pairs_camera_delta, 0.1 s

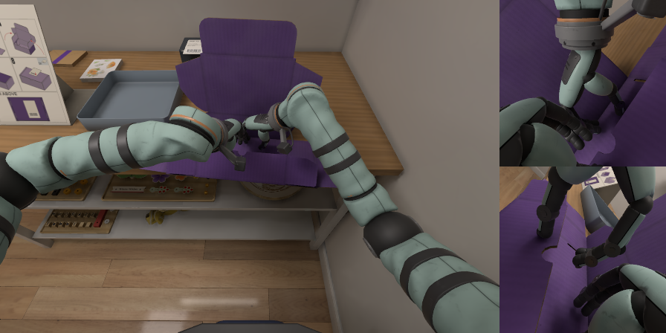R 11 -64 590, -6 50 86, -87 -46 21, 31, tips 13 17 104, 18 61 105, 4 61 106. L -36 -46 529, 6 46 89, -33 85 -42, 28, tips 13 -20 105, 18 -61 105, 4 -61 105. Base. Head 0 40. Camera 1285, 0 -61 -79

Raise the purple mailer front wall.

R: position x=+0 y=+5 z=+7 rotation rx=-0.2 ry=-0.2 rz=+0.4 grip=+7 thumb thumb_x=+8 thumb_y=-7 thumb_z=+1 index index_x=+0 index_y=+0 index_z=+0 middle middle_x=+0 middle_y=+0 middle_z=+0 | L: position x=-7 y=+5 z=-17 rotation rx=+2.8 ry=+1.1 rz=+0.2 grip=-14 thumb thumb_x=-2 thumb_y=-14 thumb_z=-4 index index_x=+0 index_y=+0 index_z=+0 middle middle_x=+0 middle_y=+0 middle_z=+0 | base forward=+0 left=+0 turn_left=+0.0
